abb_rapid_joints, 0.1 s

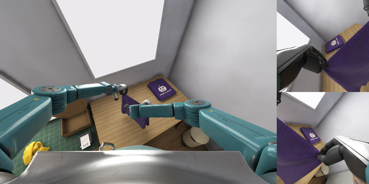R joints 50 5 -100 78 15 -97 126, 415 -57 406, 10 -8 -99, 76 -64 13, 1, tips 19 40 123, 21 58 125, 5 56 125. L joints 63 22 -106 53 91 -10 -10, 560 118 404, 10 -8 -99, -76 64 -13, 0, tips 17 -41 123, 21 -57 125, 7 -56 125. Torso joints 747. Base. Head 0 52. Camera 85 0 1037, 62 0 -79, 0 -100 0
T_ROB_R: MoveAbsJ [50.2,5.1,-99.5,77.6,15.5,-97.3,125.9], vmax, fine, tool0;
T_ROB_R: g_MoveTo 1.3;
T_ROB_R: Set_thumb [18.8,40.5,122.8];
T_ROB_R: Set_index [20.8,57.8,125.4];
T_ROB_R: Set_middle [5.2,55.9,124.8];
T_ROB_L: MoveAbsJ [62.8,21.7,-105.7,53.3,91.0,-10.4,-9.7], vmax, fine, tool0;
T_ROB_L: g_MoveTo 0.3;
T_ROB_L: Set_thumb [16.9,-41.4,123.0];
T_ROB_L: Set_index [20.7,-56.9,125.5];
T_ROB_L: Set_middle [7.3,-56.5,125.5];
Set_torso [746.7];
Set_base [0.0,0.0,0.0];
Set_head [0.0,52.0];

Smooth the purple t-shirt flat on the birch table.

T_ROB_R: MoveAbsJ [51.6,7.8,-101.5,80.2,13.2,-95.4,124.5], vmax, fine, tool0;
T_ROB_R: g_MoveTo 0.0;
T_ROB_R: Set_thumb [20.4,74.4,103.7];
T_ROB_R: Set_index [19.8,31.4,112.0];
T_ROB_R: Set_middle [5.1,43.6,118.5];
T_ROB_L: MoveAbsJ [59.2,23.9,-98.7,57.9,59.8,-11.8,17.9], vmax, fine, tool0;
T_ROB_L: g_MoveTo 0.0;
T_ROB_L: Set_thumb [20.7,-76.3,102.8];
T_ROB_L: Set_index [19.4,-30.0,111.5];
T_ROB_L: Set_middle [5.3,-41.5,117.5];
